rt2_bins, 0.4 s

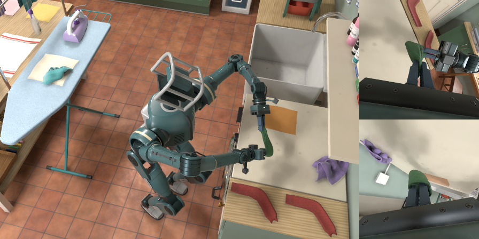R 490 174 952, 29 81 -52, -83 -5 -55, 4. L 424 243 1021, 56 -58 -59, -29 -81 52, 7. Base. Camera 739 -856 2458, -37 49 -79, 79 61 0

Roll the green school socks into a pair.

0 128 128 127 134 151 115 245 128 126 125 128 128 128 240 128 128 128
